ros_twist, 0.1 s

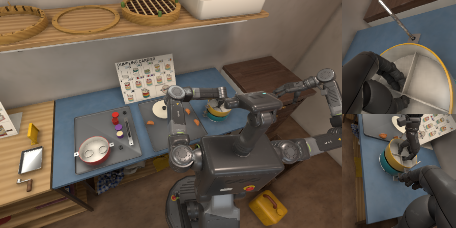R 371 -446 271, 0 0 -100, 34 94 0, 96, tips 15 -12 123, 21 106 124, 4 106 125, -13 107 122, -28 104 102. L 511 -142 88, 1 1 -100, -83 56 0, 13, tips 15 -32 124, 24 -60 125, 6 -60 125, -10 -43 56, -22 -41 51. Base. Camera -262 324 985, 62 -10 -78, -9 -99 5

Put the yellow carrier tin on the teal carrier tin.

right_twist: {linear: {x: 0.000, y: 0.000, z: 0.000}, angular: {x: 0.00, y: 0.00, z: 0.00}}
right_gripper: {position: 0.096}
right_thumb: {thumb_x: 0.000, thumb_y: 0.000, thumb_z: 0.000}
right_index: {index_x: 0.000, index_y: 0.000, index_z: 0.000}
right_middle: {middle_x: 0.000, middle_y: 0.000, middle_z: 0.000}
right_ring: {ring_x: 0.000, ring_y: 0.000, ring_z: 0.000}
right_little: {little_x: 0.000, little_y: 0.000, little_z: 0.000}
left_twist: {linear: {x: 0.001, y: 0.000, z: -0.015}, angular: {x: -0.02, y: -0.02, z: 0.00}}
left_gripper: {position: 0.000}
left_thumb: {thumb_x: 0.000, thumb_y: 0.000, thumb_z: 0.000}
left_index: {index_x: 0.000, index_y: 0.000, index_z: 0.000}
left_middle: {middle_x: 0.000, middle_y: 0.000, middle_z: 0.000}
left_ring: {ring_x: 0.000, ring_y: 0.000, ring_z: 0.000}
left_little: {little_x: 0.000, little_y: 0.000, little_z: 0.000}
cmd_vel: {linear: {x: 0.000, y: 0.000}, angular: {z: 0.00}}
